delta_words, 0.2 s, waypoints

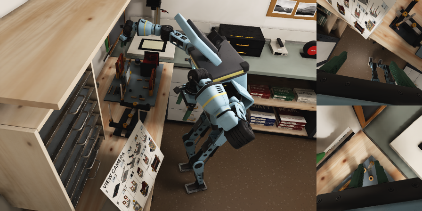R -265 1003 1836, -29 93 23, 61 0 79, 28. L 146 822 862, -25 97 -5, -20 0 98, 110. Base. Camera 1175, 2 68 73, 100 -3 0

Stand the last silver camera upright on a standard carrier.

R down 30 tipaway 0 L up 1 B500500500
